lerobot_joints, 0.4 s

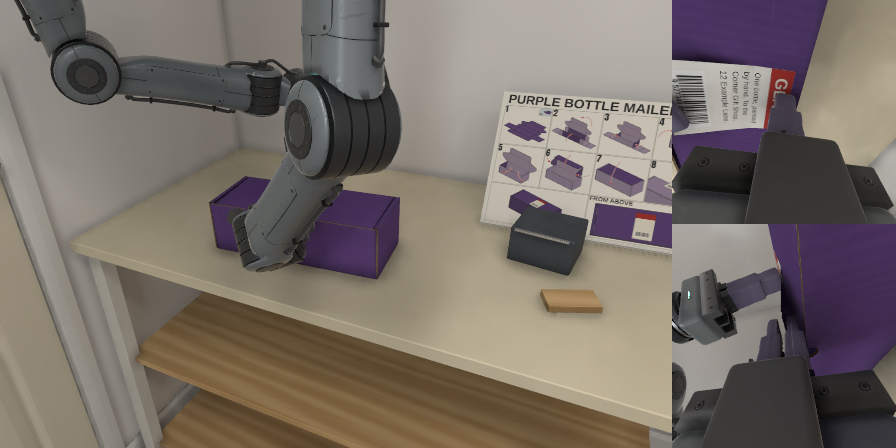R joints -14 8 -56 62 39 31 112, 312 -1 126, 91 40 -13, -14 -1 -99, 8. L joints 8 2 -43 77 1 -75 135, 414 12 124, 17 1 -99, 98 6 17, 0. Torso joints 762. Base. Camera -466 -482 567, 79 40 -47, 44 -90 -3
{"right_j1.pos": -13.8, "right_j2.pos": 8.1, "right_j3.pos": -55.8, "right_j4.pos": 62.4, "right_j5.pos": 38.8, "right_j6.pos": 30.8, "right_j7.pos": 111.6, "right_grip.pos": 9, "left_j1.pos": 8.0, "left_j2.pos": 2.0, "left_j3.pos": -42.5, "left_j4.pos": 77.1, "left_j5.pos": 0.8, "left_j6.pos": -75.1, "left_j7.pos": 135.5, "left_grip.pos": 0, "t1.pos": 762.3, "forward.pos": 0.0, "left.pos": 0.0, "turn_left.pos": 0.0}

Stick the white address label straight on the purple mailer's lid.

{"right_j1.pos": -16.1, "right_j2.pos": 8.6, "right_j3.pos": -56.1, "right_j4.pos": 63.6, "right_j5.pos": 39.7, "right_j6.pos": 31.9, "right_j7.pos": 110.8, "right_grip.pos": 10, "left_j1.pos": 8.1, "left_j2.pos": 2.1, "left_j3.pos": -42.9, "left_j4.pos": 76.6, "left_j5.pos": 1.0, "left_j6.pos": -74.7, "left_j7.pos": 135.6, "left_grip.pos": 0, "t1.pos": 761.9, "forward.pos": 0.1, "left.pos": -0.1, "turn_left.pos": 0.0}
